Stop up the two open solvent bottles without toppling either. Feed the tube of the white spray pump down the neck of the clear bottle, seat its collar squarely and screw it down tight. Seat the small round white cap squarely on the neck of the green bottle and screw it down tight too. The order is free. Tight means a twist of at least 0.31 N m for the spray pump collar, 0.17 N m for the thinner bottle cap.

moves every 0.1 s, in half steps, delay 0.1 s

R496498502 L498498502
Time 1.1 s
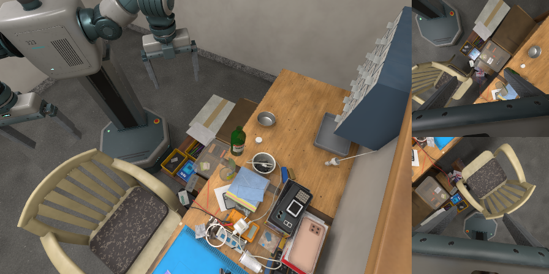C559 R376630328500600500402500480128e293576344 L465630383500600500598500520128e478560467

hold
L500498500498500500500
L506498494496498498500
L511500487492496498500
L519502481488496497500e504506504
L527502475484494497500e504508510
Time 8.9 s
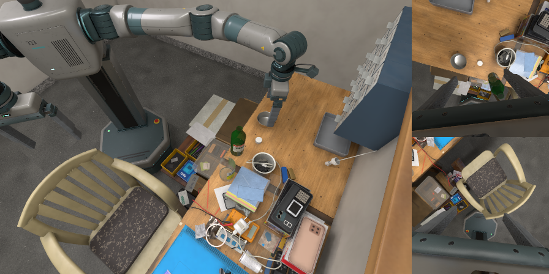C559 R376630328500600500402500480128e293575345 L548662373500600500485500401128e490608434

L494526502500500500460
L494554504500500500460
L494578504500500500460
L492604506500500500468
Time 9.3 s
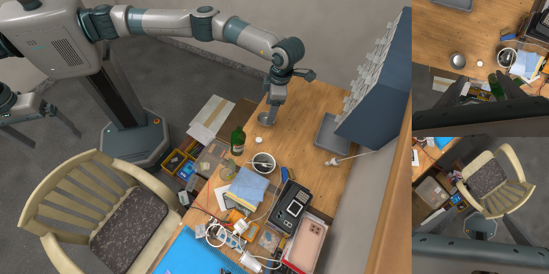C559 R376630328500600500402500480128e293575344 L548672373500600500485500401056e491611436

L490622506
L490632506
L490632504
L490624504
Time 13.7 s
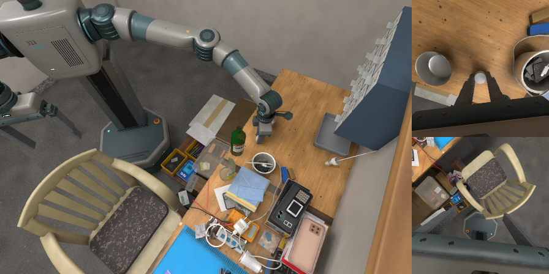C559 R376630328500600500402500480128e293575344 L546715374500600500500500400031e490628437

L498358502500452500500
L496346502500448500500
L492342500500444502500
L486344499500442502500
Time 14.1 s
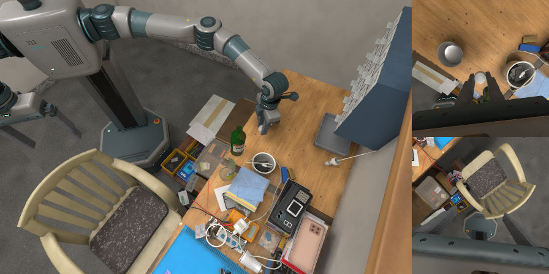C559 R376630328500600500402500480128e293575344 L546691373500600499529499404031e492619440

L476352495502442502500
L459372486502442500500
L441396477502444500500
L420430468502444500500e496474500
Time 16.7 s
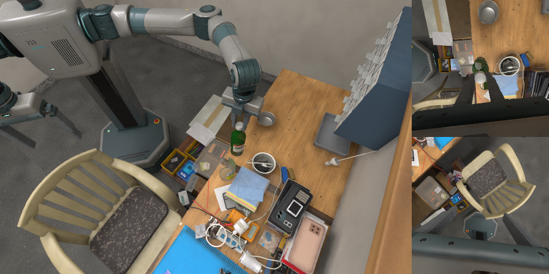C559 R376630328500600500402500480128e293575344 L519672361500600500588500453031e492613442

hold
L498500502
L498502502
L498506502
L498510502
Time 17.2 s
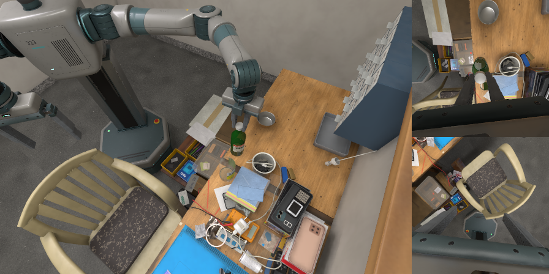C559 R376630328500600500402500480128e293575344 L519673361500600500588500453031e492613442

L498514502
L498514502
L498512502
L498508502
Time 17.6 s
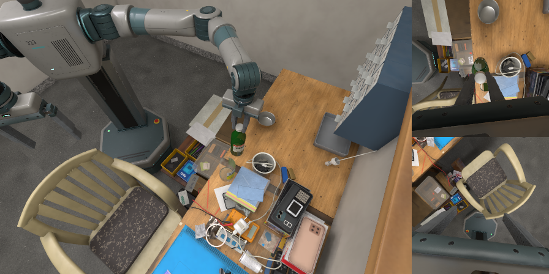C559 R376630328500600500402500480128e293575344 L519675361500600500588500453031e492614442

hold
hold
hold
hold
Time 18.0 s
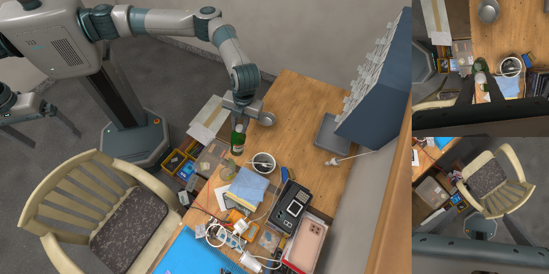C559 R376630328500600500402500480128e293575344 L519676361500600500588500453031e492614443

R504502504498498498500 L498504502
R510506505496496496500 L498510502500508500500
R522514509494492492500 L498510502500544500500
R535522510492488490500 L498510502500586500500
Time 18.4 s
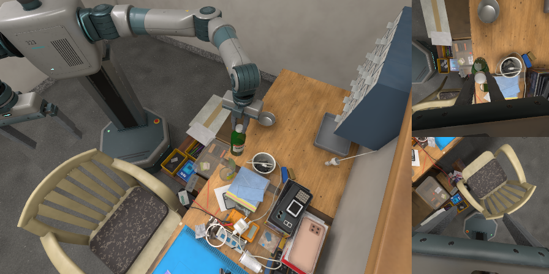C559 R377631328501600498402501478128e293576344 L519676361500600499585500448031e492614442

R547530514487484487500 L498510502502620500500
R555536515487482487500 L498510502502634500500e498500490
R557538517485480485500 L498510502500640500500e500498492
R559538517485480485500 L500510502500642500500
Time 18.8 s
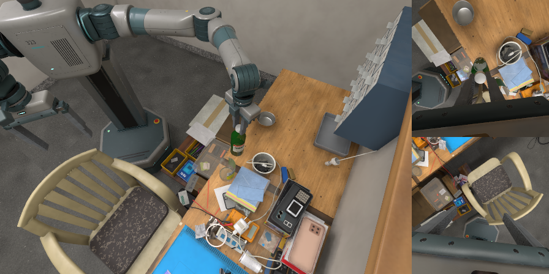C559 R384635330508599493405505470128e295579344 L519676361500600500541500409031e492614442

R559536519485480483500 L500510502500642500500
R559536519485480483500 L498508500500642500500
R557538519485480483500 L498508500500642498500
R559538519485480483500 L498508500500642498500
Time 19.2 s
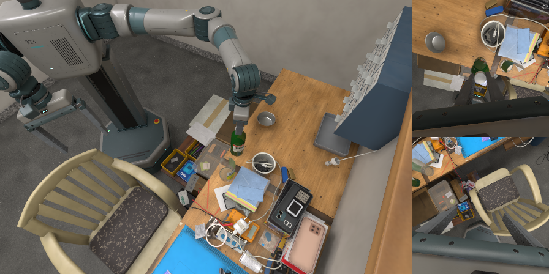C559 R394642333518597486409511459128e297582343 L519676361500600500463500407031e492614442

R559536519485480483500 L498508500500642500500
R559536519485480483500 L500508500498642500500
R559536519485480483500 L500508500498642500500e498498498
R557536519485482483500 L498508500498642500500
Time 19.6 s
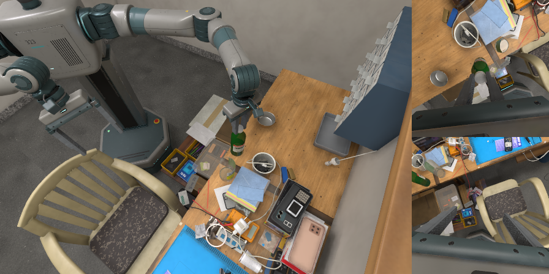C559 R406649336530593480417516446128e300587342 L519676361500600500404500471031e492614442

R557536519485482483500 L498508500498642500500
R559534519483480483500 L498508500500642500500
R559534519483480485500 L498506500500642500500
R559536521485480485500 L496506500498642500500
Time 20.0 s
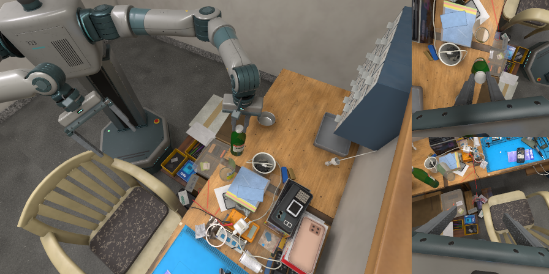C559 R414654339540589476424518438128e304592342 L519676361500600501408500539031e492614442

R559536519485480483500 L496506500498642500500
R559534521485480483500 L496506500498642500500
R557534521485480483500 L496506500500642500500e500498492
R557534521483480483500 L498506502500640500500
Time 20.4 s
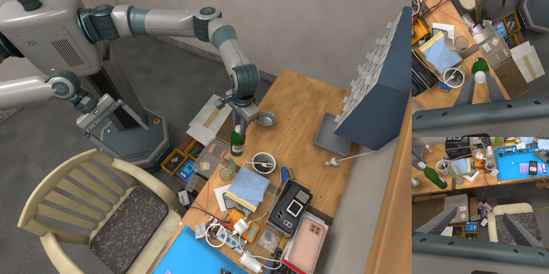C559 R425661342552582474434518427128e308598342 L519676361500600500474500596031e492614442

R557534523483480483500 L498506502500642500500
R557534523485480483500 L498506504500642500500
R557534523485480485500 L498504504500642500500
R557534521485480483500 L498504504502634500500
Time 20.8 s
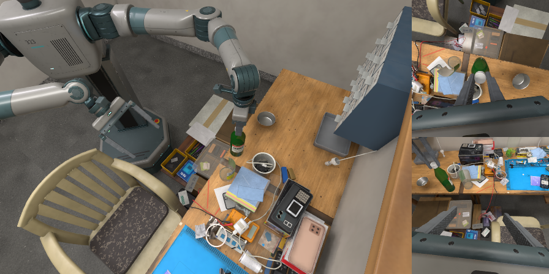C559 R434666345561575474443517419128e312605342 L519676361500600499542501591031e492614442

R557534523485480483500 L498504504502596500500
R557534523485482483500 L498504504502554500500
R557532523485482483500
R557534525483480483500
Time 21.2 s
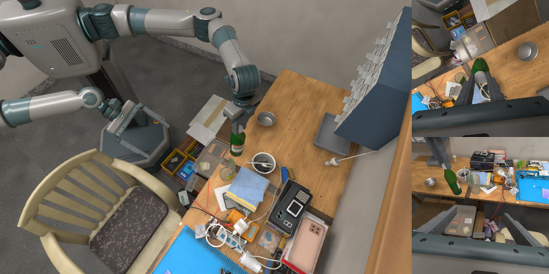C559 R445673350571566475456515412128e316614344 L519676361500600500581500558031e492614442

R557534523483480483500
R555534523483480483500
R555534523485480485500
R555534523485480485500
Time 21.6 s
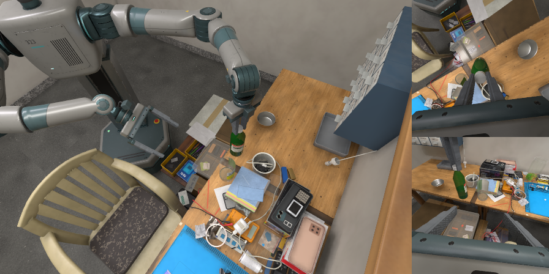C559 R455679353579557478467510406128e320624346 L519676361500600500582500558031e492614442

R557532525485480483500
R555532525485482483500
R551530523485482485500
R545526522487484487500e523566527
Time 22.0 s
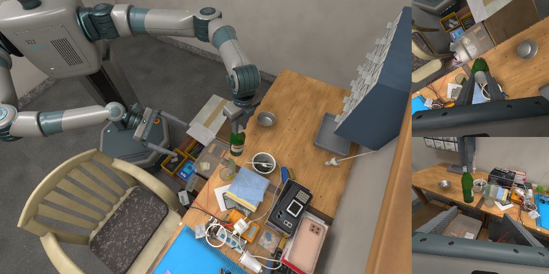C559 R464685357586548483479504402128e325634350 L519676361500600500582500558031e492614442

R535520516489488489500e517560523 Le498498494
R525514513494492490500e511552519
Re509534514
R504502504
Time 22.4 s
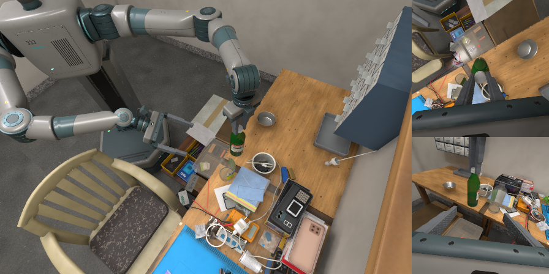C559 R469688359589543486484501401128e327642353 L519676361500600500582500558031e492614442

hold
hold
hold
hold
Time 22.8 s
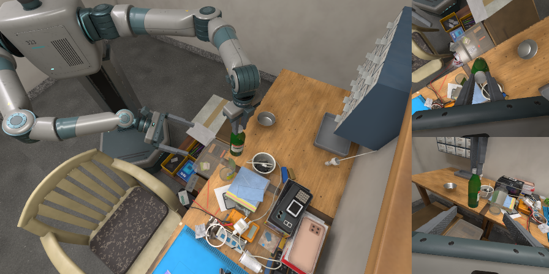C559 R470688359590542486485501401128e327643353 L519676361500600500582500558031e492614442

hold
hold
R498496502
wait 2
L498498502
L498492502
L498480502
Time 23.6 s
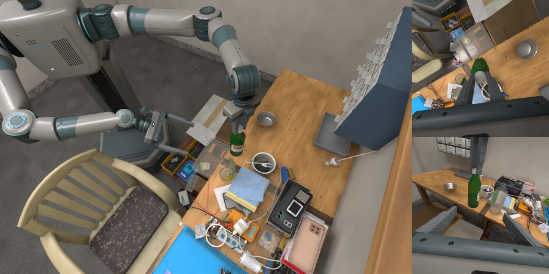C559 R470688359590542486485501401128e327643353 L519676361500600500582500558031e492614442

L494466502
L480454499
L462450498
L438454495
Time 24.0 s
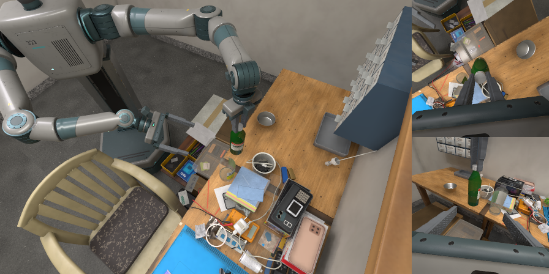C559 R470688359590542486485501401128e326643353 L516670361500600500582500558031e492612442

L415458490
L395464487
L385466486
L381470488
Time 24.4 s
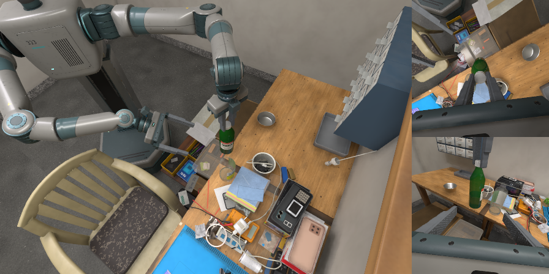C559 R470688359590542486485501401128e326643353 L500665358501600500582499558031e492611442

L385474492
L394480495
L404484501e495492486
L414490506e498494492
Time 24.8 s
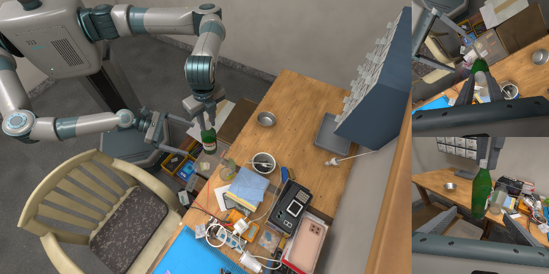C559 R470688359590542486485501401128e327643353 L483662357500600500582500558031e492610441

R496498502 L424492510e498492492
L426494512
L430496511
L434496511
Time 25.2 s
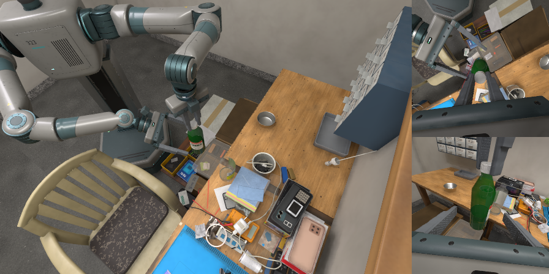C559 R469688359590542486485501401128e326643353 L472662359500600500582500558031e492609440

L442496511
L454496510
L466496508
hold
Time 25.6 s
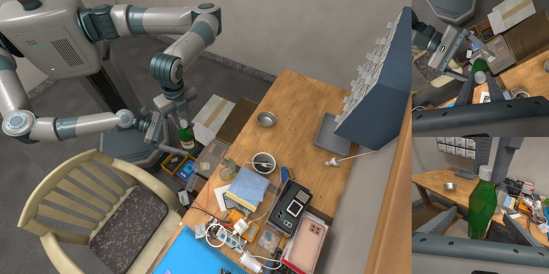C559 R469688359590542486485501401128e326643353 L465661360500600500582500558031e491609439

L488498503
hold
hold
hold
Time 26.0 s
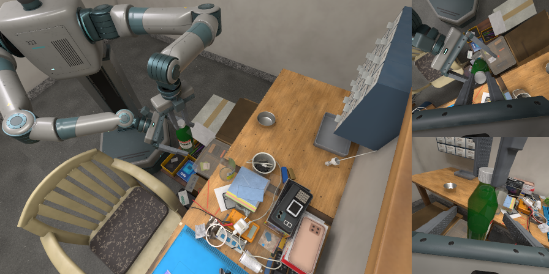C559 R469688359590542486485501401128e326643353 L464662360500600500582500558031e491609439

R498496502498500500460
R498498502498500500460
R498498502500498500460
R498498502500500500460
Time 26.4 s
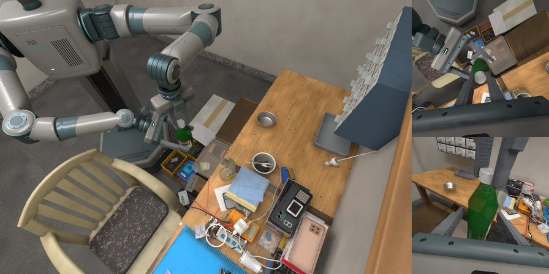C559 R470688359590542486485500401068e327643353 L464662360500600500582500558031e491609439

R496496502500500500460
R496496502500500500460
R496496502500500500490
R498496502500500500490
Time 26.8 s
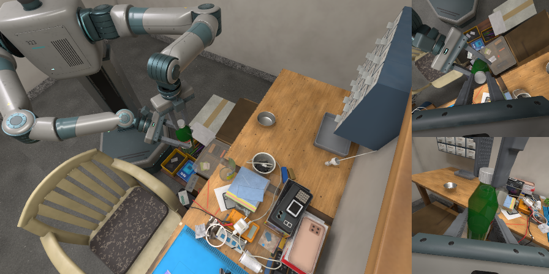C559 R470688359590542486485500401061e327643353 L464662360500600500582500558031e491609439

R498498500500500500490
L498496502
hold
hold
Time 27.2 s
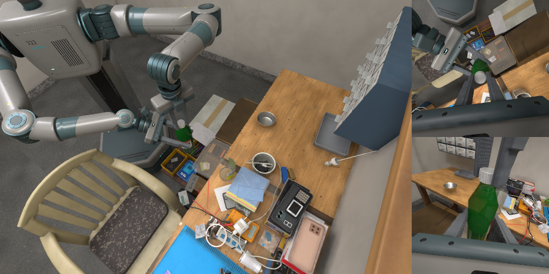C559 R470688359590542486485500401061e327643353 L464662360500600500582500558031e491609439

hold
hold
L498496502500500500518
hold
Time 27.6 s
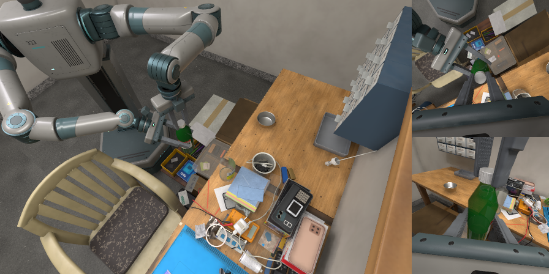C559 R470688359589543486485500401061e327643353 L464662360500600500582500558049e491609439

hold
hold
L496498502500476498500
L496498502500434498500
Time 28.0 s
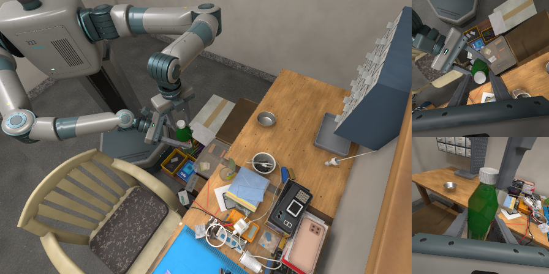C559 R470688359589543486485500401061e327642353 L464662360500600500578500563049e491609439

L496498502500392500500
L498498502500368500500e500498500
L498498502500360500500
L498496502500358500500
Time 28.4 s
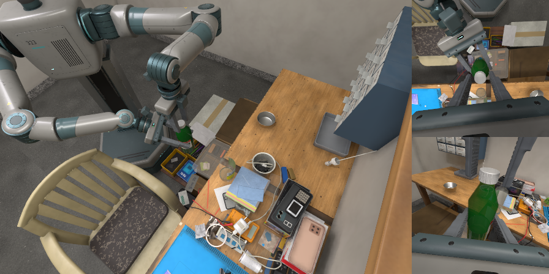C559 R470688359589543486485500401061e327642353 L464662360500600500527500596049e491609439

R496496502 L496496500500356500500
L496496500500356500500e500496500
L496498502500356500500
L498498502500358498500
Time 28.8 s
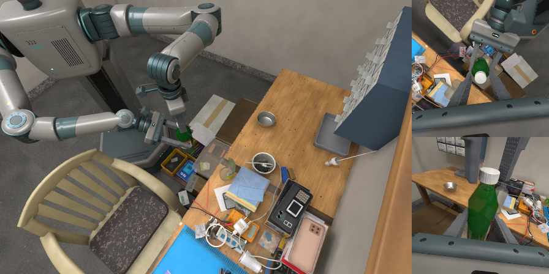C559 R470688359589543487485500401061e327642353 L464662360500600500448499585049e491608439

L498498502500358498500
L498498502500358500500e500496502
L496496502498356500500
L498496502500356500500
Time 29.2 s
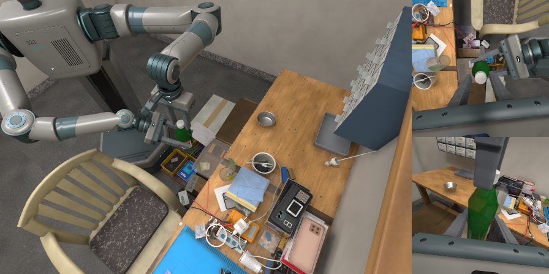C559 R470688359589543487485500401061e327642353 L464662360500600500401500511049e491608439

L496496502500356500500
L498498502500356500500
L496498502500356500500e498492496
L498498502500356500500
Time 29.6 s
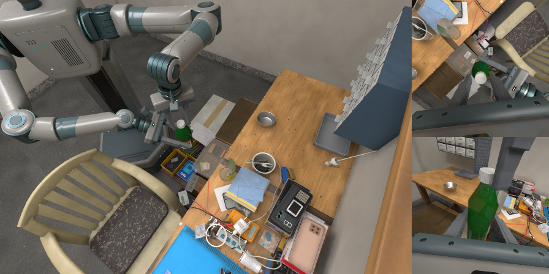C559 R470688359589543486485500401061e327642353 L464662360500600500418500443049e491608439

L498496502500358500500
L498496502500358500500
L496496502500358500500
L496498502500356500500
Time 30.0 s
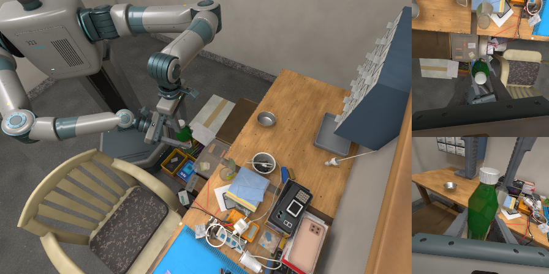C559 R470688359589543486485500401061e327642353 L464662360500600500485500401049e491607440

L496498502502380500500e498492494
L498498502502424500500
hold
hold
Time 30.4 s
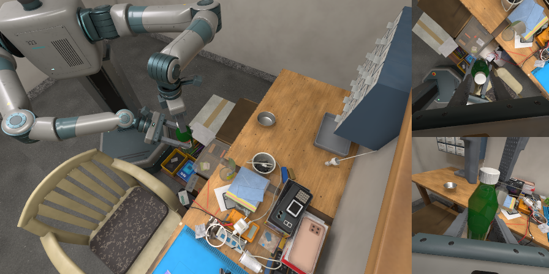C559 R470688359589543486485500401061e327642353 L464662360500600500537501407049e491606440

hold
hold
L496496500500500498460
L496496500500500498460
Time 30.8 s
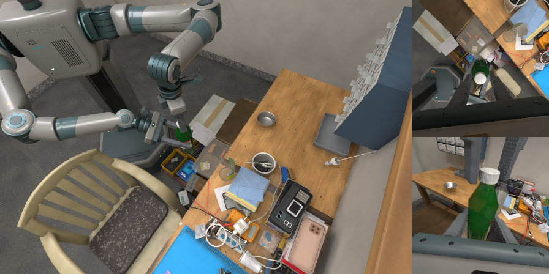C559 R470688359589543486485500401061e327642353 L464662360500600500538500407032e491606439

L496496500500500500460
L496498502498500500490
L498498502498500500490
R498496504 L498498502498500500490
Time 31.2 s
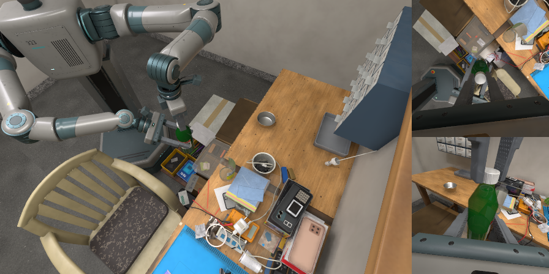C559 R470688359589543486485500401061e327643353 L464662360500600500538500407031e491606440

L498496502500500500500
hold
hold
L496498500
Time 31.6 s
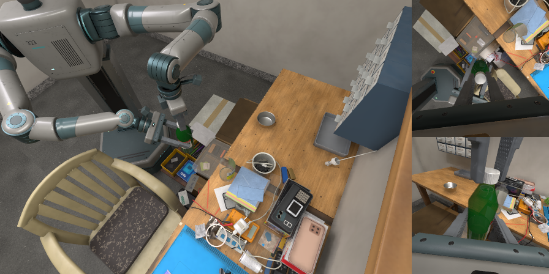C559 R470688359589543487485501401061e327642353 L464662360500600501538501407031e491606439

hold
hold
hold
hold
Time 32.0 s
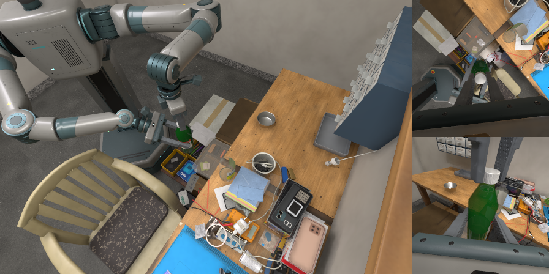C559 R470688359590543487485501401061e327643353 L464662360500600501538501407031e491606439

L498498502498546500500
L498500502498590500500
L498500502498626500500
L496500500500638500500
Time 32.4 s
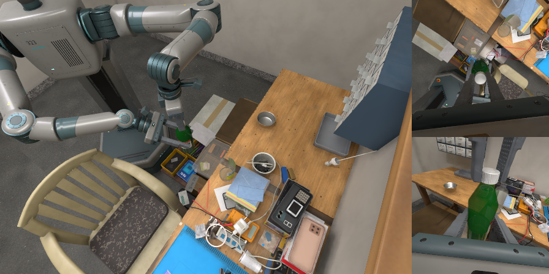C559 R470688359589543486485501401061e327643353 L464662360500600500490500400031e491606439

L496500500500642500500
L496498500500644500500e500502498
L496498502500644500500
L498498502498644500500
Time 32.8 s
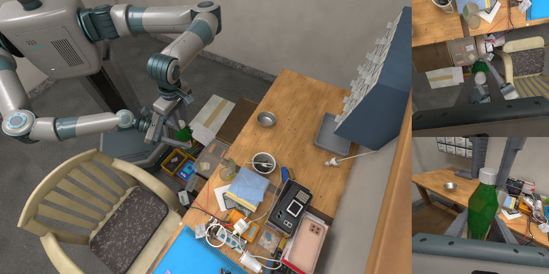C559 R470688359590542487485501401061e327643353 L464662360500600500428500431031e491607439

R496496502498500500500 L498498504500644500500
L498500502500644500500e500502498
L498498502500644498500
L498498502500644498500
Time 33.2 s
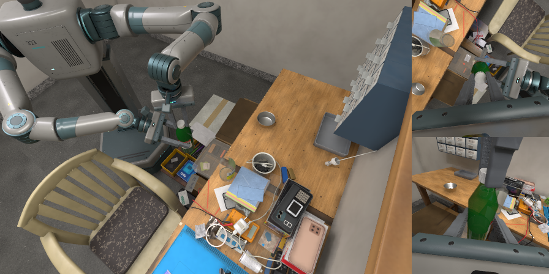C559 R470688359590542486485500401061e327643353 L464662360499600500401499516031e491608439

R496496502 L498498502498644498500
L498498502500644498500
L500498502500644498500e500502498
L500498502498644498500
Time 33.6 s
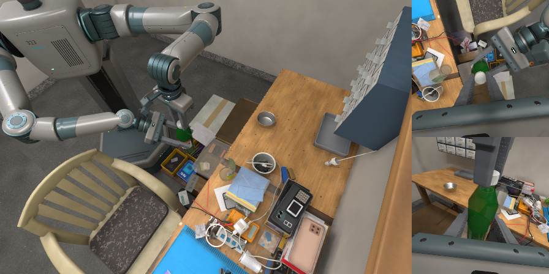C559 R470688359590542486485500401061e327643353 L464662360499600500436499577031e491609439

L500498500498644498500
L498498500498644498500
L498498500498644498500e500502498
L498498500498644498500
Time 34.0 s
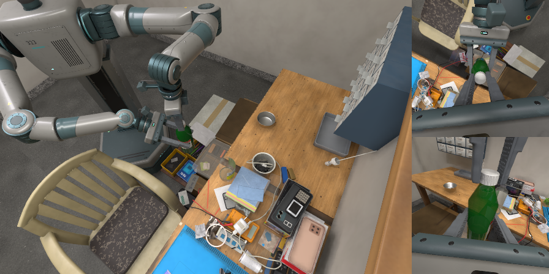C559 R470688359590542486485500401061e327643353 L464662360499600501522500597031e491609439

L500498500498644498500
L500496500498644498500
L500496500498644498500e500500500
L498496500496636498500
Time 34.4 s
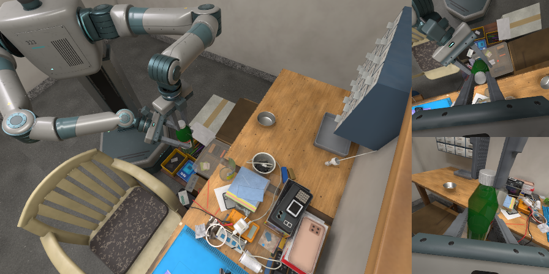C559 R470688359589543485484500401061e327643353 L464662360499600501580500559031e491609439

L498496500498600498500
hold
L498498502500524498500
hold
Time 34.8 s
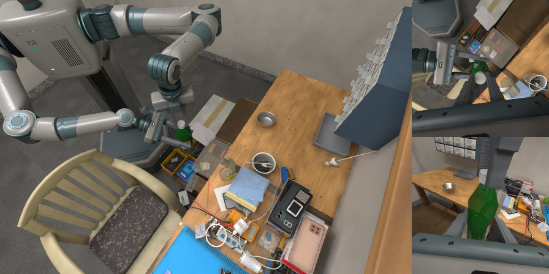C559 R470688359589542485483501401060e327644353 L464662360500600500598500522030e491609439

hold
hold
R496496504500496500540
R496496504500496500540
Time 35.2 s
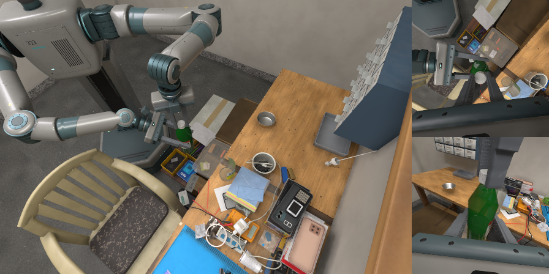C559 R470688359589542485483500401062e327644353 L464662360500600500598500521030e491609439

R496498502500496500540
R498498500498496500535 L496496500
R498498502
hold
